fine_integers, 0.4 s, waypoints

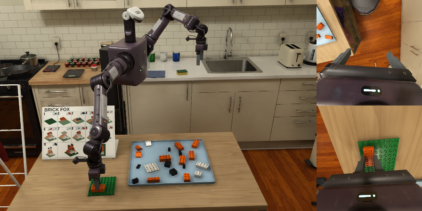R 188 -796 42, 0 0 -100, -36 93 0, 24. L 499 118 415, 0 0 -100, 0 100 0, 110. Base. Camera 813 -1708 993, -29 85 -44, 95 31 -2
18751,-79648,4220,5675,-30872,-27,2446,49859,11805,41494,-1,-31391,-24,11000,0,0,0

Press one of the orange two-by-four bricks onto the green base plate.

18658,-79387,3122,5661,-30870,-53,0,49819,11862,41496,1,-31401,-12,11000,-5,4,-1
